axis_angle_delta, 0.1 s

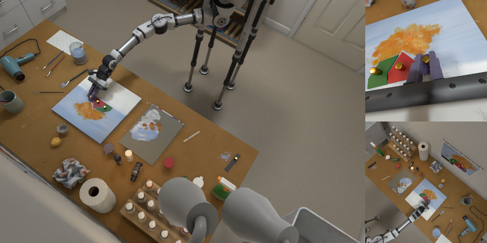R 1015 -353 801, 81 -5 -58, -6 -100 -1, 14. Base. Camera 1437 427 2065, -42 -19 -89, -56 83 9

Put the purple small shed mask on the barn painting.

position: 0.0 0.0 0.0; gripper: 3.1
base: 0.0 0.0 0.0
